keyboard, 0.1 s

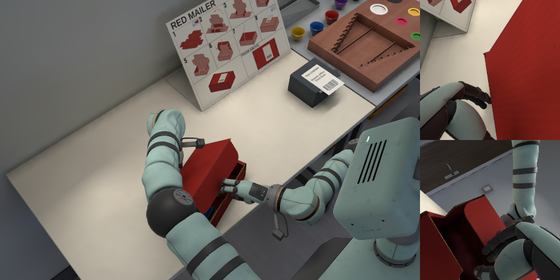R 34 1007 584, -56 73 39, -72 -66 20, 18, tips 13 23 104, 18 55 105, 4 52 104. L -99 1029 657, 5 87 -50, 7 -50 -86, 74, tips 9 6 104, 19 -79 106, 3 -81 105. Base. Camera 1116, -1 80 60, 100 1 0

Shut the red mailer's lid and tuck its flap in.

R> a3 f3 w2 z11 middle 0 1 0 L> a1 x14
